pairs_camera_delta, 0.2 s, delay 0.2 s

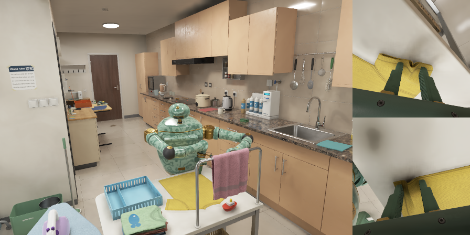R 171 420 1754, -17 98 13, 44 19 -88, 30. L 353 460 1549, -18 98 -11, 84 10 -53, 30. Base. Camera 824, -3 -97 -22

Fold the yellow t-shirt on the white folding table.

R: position x=+2 y=+3 z=-4 rotation rx=-0.4 ry=-0.1 rz=+0.1 grip=-9 | L: position x=-4 y=+3 z=+2 rotation rx=+0.5 ry=-0.1 rz=-0.2 grip=-9
